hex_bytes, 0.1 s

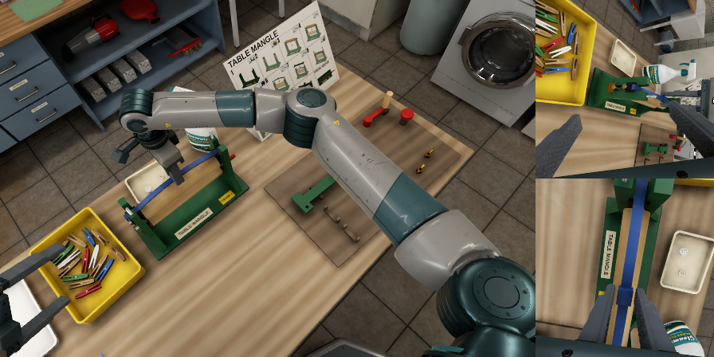R -277 779 450, 0 100 0, -67 0 74, 29. L -456 695 166, 25 62 74, 20 -79 59, 128. Base. Camera 994, -3 87 49, 100 4 0

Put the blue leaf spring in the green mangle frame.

800800800800800800AFC800800800800800800000800800800
